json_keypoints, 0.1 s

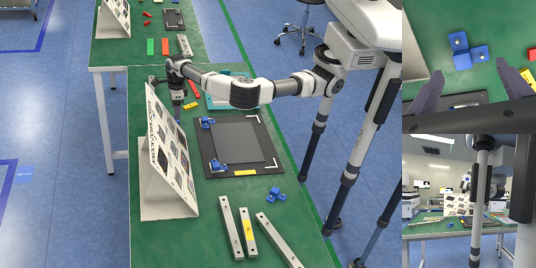R 762 -186 865, 0 0 -100, 3 -100 0, 72. Base. Camera 919 1155 1905, -15 -74 -65, -99 16 5
{"arm": {"points": [762.0, -186.6, 984.8, 761.0, -140.4, 865.0, 763.8, -232.0, 864.7]}, "base": [0.0, 0.0, 0.000]}

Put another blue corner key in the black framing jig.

{"arm": {"points": [761.9, -186.6, 974.3, 761.0, -140.4, 854.5, 763.8, -232.0, 854.2]}, "base": [0.0, 0.2, 0.000]}
